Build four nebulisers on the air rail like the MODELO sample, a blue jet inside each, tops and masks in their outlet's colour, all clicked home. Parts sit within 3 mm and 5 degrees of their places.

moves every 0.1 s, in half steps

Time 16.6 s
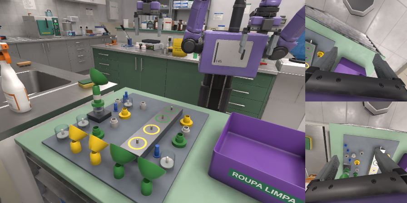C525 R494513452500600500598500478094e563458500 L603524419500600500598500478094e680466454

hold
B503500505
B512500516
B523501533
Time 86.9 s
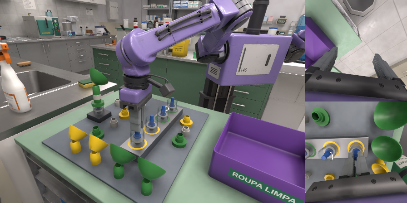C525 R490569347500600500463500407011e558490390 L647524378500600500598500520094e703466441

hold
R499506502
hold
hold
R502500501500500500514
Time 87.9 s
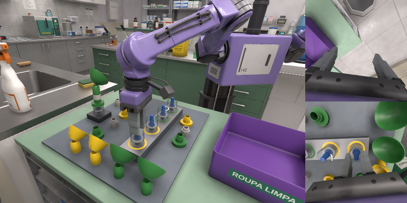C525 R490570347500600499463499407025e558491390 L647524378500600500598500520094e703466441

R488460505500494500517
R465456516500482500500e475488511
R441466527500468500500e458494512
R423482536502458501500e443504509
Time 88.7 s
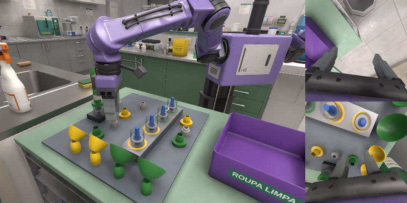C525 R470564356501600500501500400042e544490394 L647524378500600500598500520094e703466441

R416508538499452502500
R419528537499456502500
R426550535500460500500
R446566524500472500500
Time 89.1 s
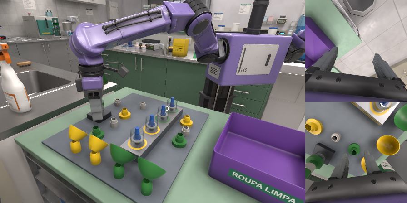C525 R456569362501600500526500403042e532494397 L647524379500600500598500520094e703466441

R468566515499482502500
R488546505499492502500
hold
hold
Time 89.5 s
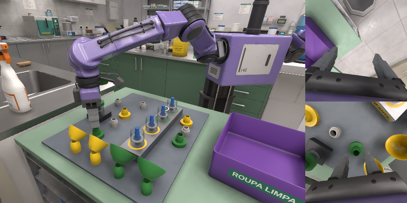C525 R454576363500600500531500405042e527499397 L647524378500600500598500520094e703466441

hold
hold
hold
R500522500
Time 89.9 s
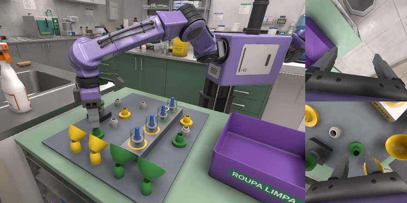C525 R454576363500600500531500405042e528499397 L647524378500600500598500520094e703466441

R500542500e497526489
R499558502
R500558500
R500542500
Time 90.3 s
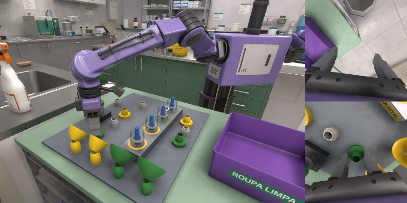C525 R454585363500600500531500405042e527503395 L647524378500600500598500520094e703466441

hold
hold
R502500501500500500460
R500498500500500500460
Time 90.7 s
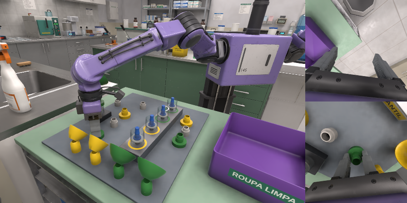C525 R454587363500600500531500405025e527505395 L647524379500600500598500520094e703466441

R500500500500500500467
hold
hold
Re493492508
Re486482518
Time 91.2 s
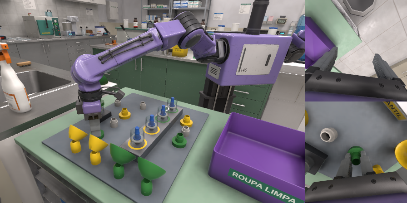C525 R454587363500600500531500405025e526504395 L647524378500600500598500520094e703466441

Re479476527
R500498500e476476528
R500478500e486474523
R500454500e496470518
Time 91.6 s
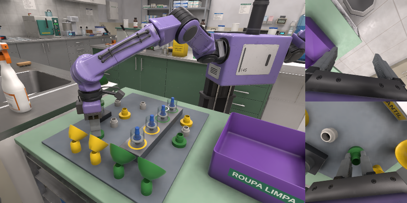C525 R454586364500600500531500405025e523500399 L647524379500600500598500520094e703466441

R502422501
R508400502
R522388511
R539390523
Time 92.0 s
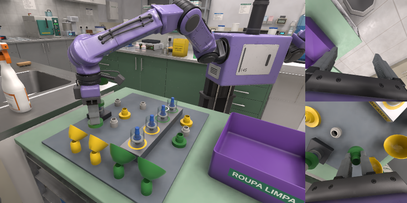C525 R455572364500600500531500405025e525492402 L647524378500600500598500520094e703466441

R567410539
R593434551
R614464564e608414523
R623482569e616426525
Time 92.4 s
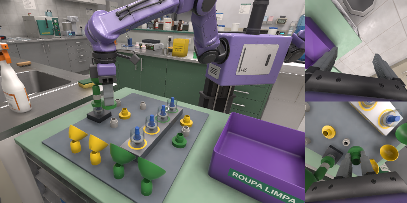C525 R467559371499600499531499405025e539477407 L647524378500600500598500520094e703466441

R628496573
R628500573
R630502574
R630502574
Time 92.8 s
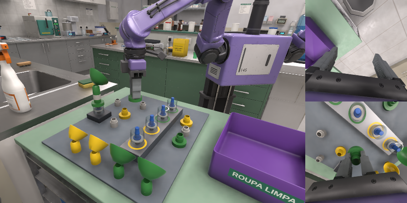C525 R488558383499600499531500405025e558467413 L647524378500600500598500520094e703466441

R630502572e616470552
R630502572
R626506570
R619514568
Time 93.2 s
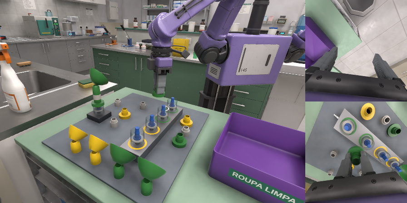C525 R509559394499600499531500405025e578463422 L647524378500600500598500520094e703466441

R592530553
R558546536
R528542517
hold
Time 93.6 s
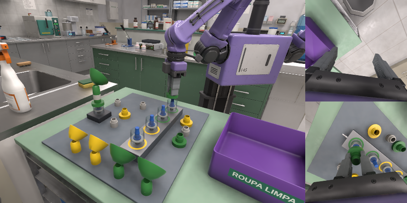C525 R522564402500600500531500405025e586463428 L647524379500600500598500520094e703466441

hold
hold
hold
hold
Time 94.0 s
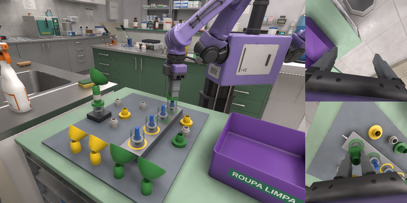C525 R522565402500600500531500405025e586463427 L647524379500600500598500520094e703466441

R501506498
R501510498
R501512498
R500508500501500496500e494502487
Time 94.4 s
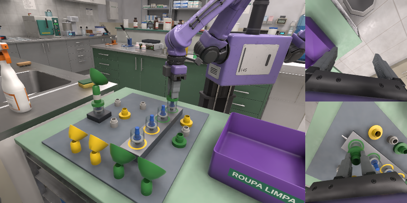C525 R522567401500600500531500405025e585463427 L647524378500600500598500520094e703466441

R498506499505500485500
R498504499508500475500
R500504500507500477500
R504504501
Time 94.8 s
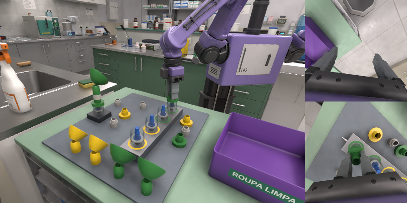C525 R522567401509600503531500405025e579462423 L647524379500600500598500520094e703466441

R506504502499500502500
R508504502495500515500
R506506502493500521500
R504510501494500519500
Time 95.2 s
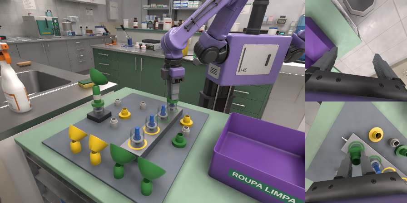C525 R522568402505600502531500405025e582463424 L647524379500600500598500520094e703466441

R500516500
R499522497
R495526496
R495532496
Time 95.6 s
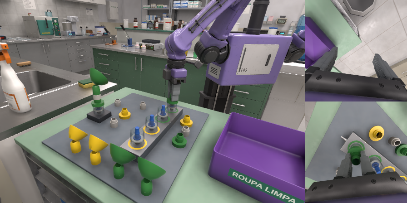C525 R522570402500600500531500405025e583463424 L647524379500600500598500520094e703466441

hold
hold
R497520497
R500510500
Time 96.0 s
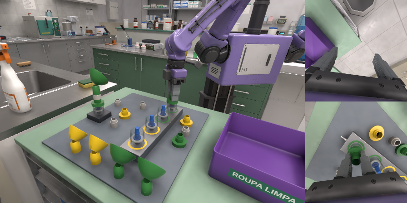C525 R522570402500600500531500405025e583463424 L648524379500600500598500520094e703466441

R500502500
R502498501
R502496501
hold
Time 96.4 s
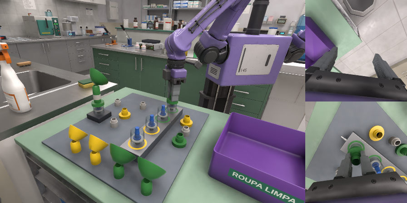C525 R522570402500600500531500405025e584463425 L647524378500600500598500520094e703466441

hold
hold
R502496501500500500515
hold
hold
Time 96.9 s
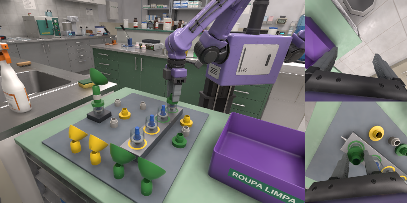C525 R522569402500600500531500405040e584463425 L647524379500600500598500520094e703466441

hold
R500490500
R500472500
R501446492
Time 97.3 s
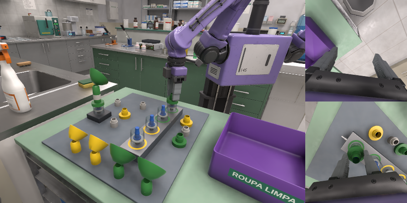C525 R522567401500600500531500405040e585463426 L647524378500600500598500520094e703466441

R502424480e517490545
R503420453500500500503e504488539
R503436421
R502460396
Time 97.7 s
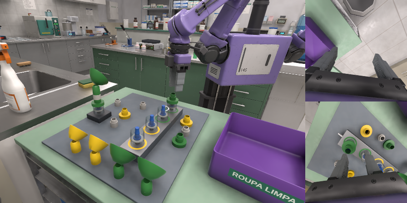C525 R523555393500600500531500405043e587461432 L647524379500600500598500520094e703466441

R504482377
R505496369
R507508370
R506524378e472530424
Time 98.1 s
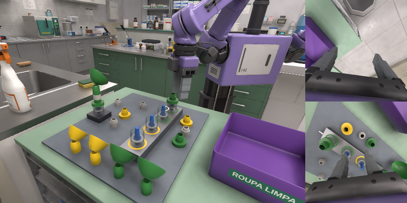C525 R523554372500600501531501405043e582464423 L647524378500600500598500520094e703466441

R506550391
R505576413
R503598440
R500600468
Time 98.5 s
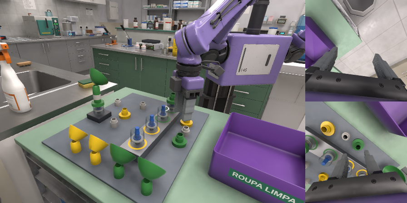C525 R524566358500600501531501405043e578470410 L647524378500600500598500520094e703466441

R500590487
R499564497
hold
hold
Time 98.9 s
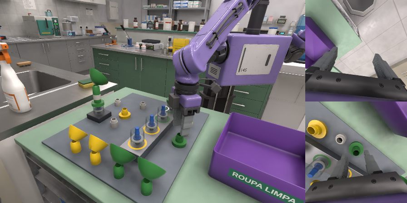C525 R524576357500600500531500405043e575474404 L647524378500600500598500520094e703466441

hold
hold
R499522502
R500542500e498520480
R500560500e494526473
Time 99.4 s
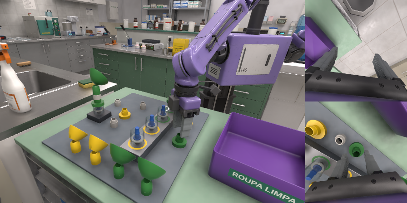C525 R524579357500600500531500405043e574475403 L647524379500600500598500520094e703466441

R500558500
R500542500
hold
hold
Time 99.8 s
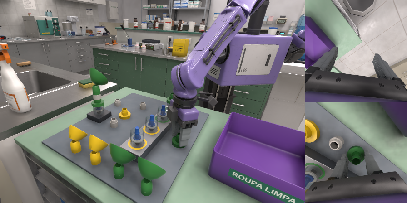C525 R524587357500600500531500405043e573478399 L647524378500600500598500520094e703466441

R502500501500500500460
R502500501500500500460
R500500500500500500475
hold
R500496500
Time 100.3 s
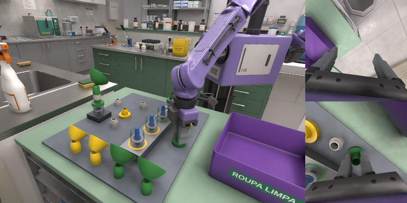C525 R524587357500600500531500405024e573478399 L647524378500600500598500520094e703466441

R500476500
R500450500
R500420500
R499398504
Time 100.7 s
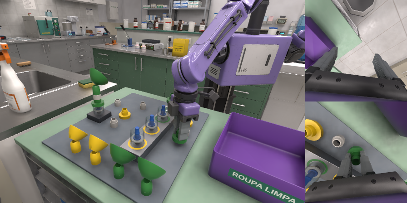C525 R524580357500600500531500405024e574476402 L647524378500600500598500520094e703466441

R492388518e523460552
R483390539
R469414570
R455440595
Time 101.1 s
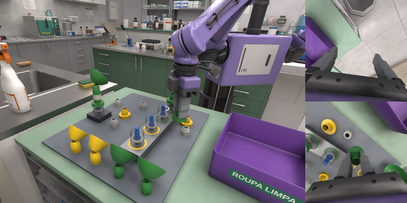C525 R522563362500600499531499405024e578469412 L647524378500600500598500520094e703466441

R446474615
R445500617
R458528591
R475544559e483500494
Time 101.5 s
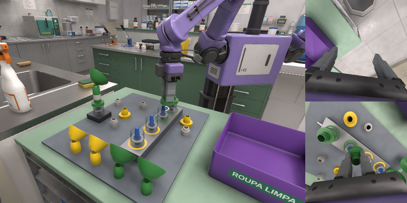C525 R513560380501600499531499405024e574463420 L647524379500600500598500520094e703466441

R489540528e490506484
Re498506487
R499508502
hold
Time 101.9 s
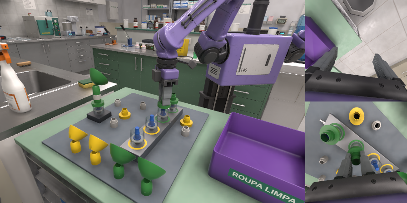C525 R512565384500600500531500405024e573464418 L647525378500600500598500520094e703466441

hold
hold
R499506497
R499510497
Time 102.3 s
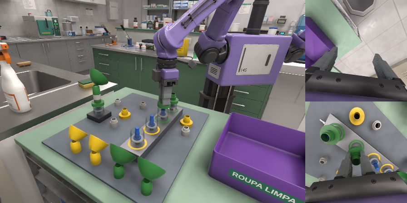C525 R512566384500600500531500405024e573464417 L647524379500600500598500520094e703466441

R500512500
R500510500499500502500
R504508501496500513500
R504504501492500525500
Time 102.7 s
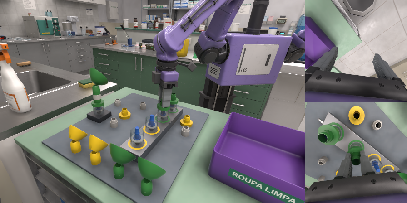C525 R512568384499600499531500405024e573465417 L647524378500600500598500520094e703466441

R502502501492500525500
R496500499
R494502500501500498500
R492506499505500485500
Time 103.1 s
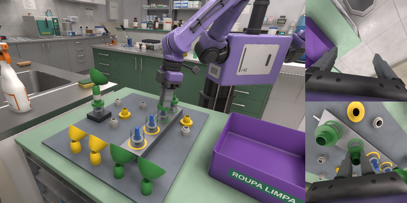C525 R512568383489599496531500405024e578465418 L647524379500600500598500520094e703466441

R496510501507500479500
R498512499506500481500
R498518499
R497522497
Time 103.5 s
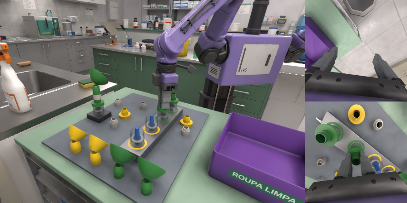C525 R511570383500600500531500405024e571465416 L647524379500600500598500520094e703466441

R495526496501500498500
R496532494
R494532494
hold
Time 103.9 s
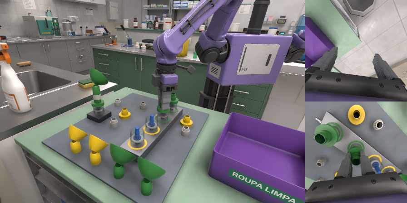C525 R511570383500600500531500405024e569465415 L648524379500600499598501520094e703466441

R495522496
R498510499
R500504500
R500498500
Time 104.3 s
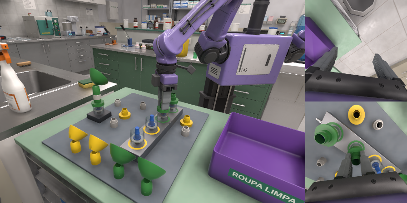C525 R511570383500600500531500405024e570465416 L647525379500600500598500520094e703466441

hold
hold
hold
R500496500500500500516
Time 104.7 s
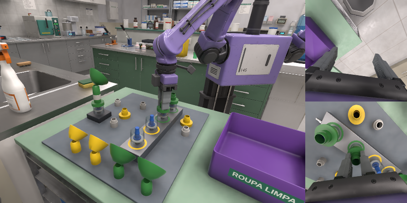C525 R511570383500600500531500405024e571465416 L647524378500600500598500520094e703466441

hold
hold
R501500503
R502498501
R500482500
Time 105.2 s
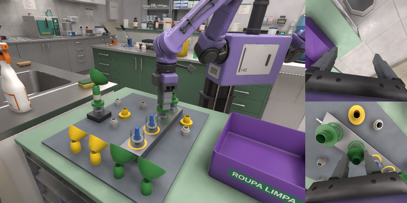C525 R511569384500600500531500405040e571465416 L647524378500600500598500520094e703466441

R500458500
R506430502
R511414504
R510430503e521484540
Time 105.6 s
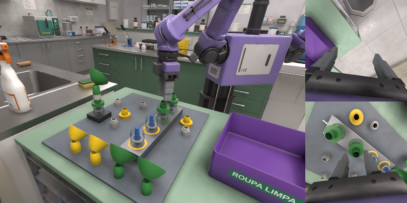C525 R512558384500600500531500405040e575463421 L647524378500600500598500520094e703466441

R506460502e497484535
R508484501501500498503e488486530
R535478503e522490537
R569466508
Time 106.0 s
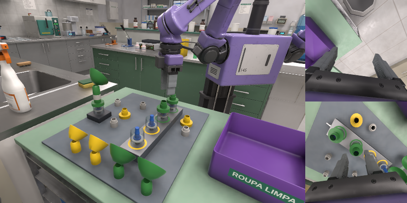C525 R515554384501600500531500405043e575460427 L647524378500600500598500520094e703466441

R601474512
R615502514e566498561
R599546513e543500537
R571582508500500500500e515502505
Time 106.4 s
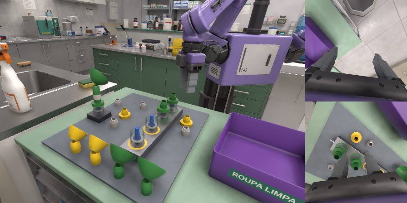C525 R533555386500600500531500405043e587460436 L648524379500600500598500520094e703466441

R537606504e492506468
R516612501
R506598502
R501576503500500500500
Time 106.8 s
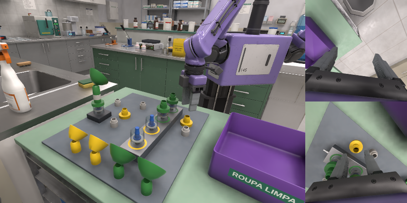C525 R536572386500600500531500405043e584461429 L647524378500600500598500520094e703466441

R501544503
R499520502
hold
hold
R500504500
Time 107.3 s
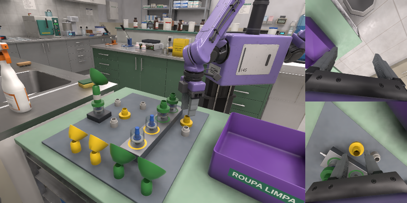C525 R536576386500600500531500405043e581462425 L647524379500600500598500520094e703466441

R500522500
R500542500
R500556500
R500556500
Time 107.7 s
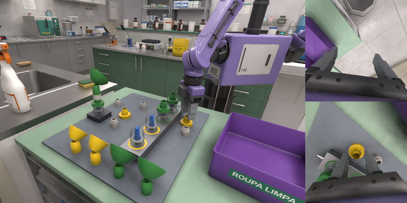C525 R536582386500600500531500405043e578463421 L647524379500600500598500520094e703466441

R500540500
hold
hold
R500500500500500500460
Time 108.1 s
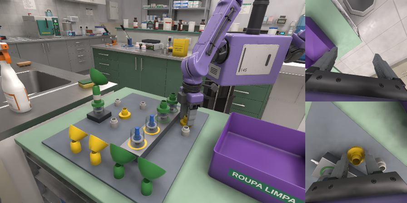C525 R536587386500600500531500405043e575464418 L647524378500600500598500520094e703466441

R500500500500500500460
R500500500500500500460
hold
R500498500
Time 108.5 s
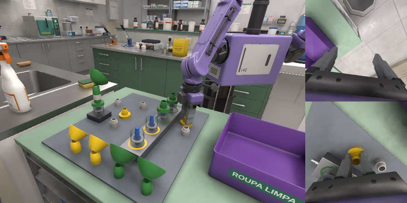C525 R536587386500600500531500405024e575464418 L647524378500600500598500520094e703466441

R500480500
R500458500
R500428500
R500408500e552486561
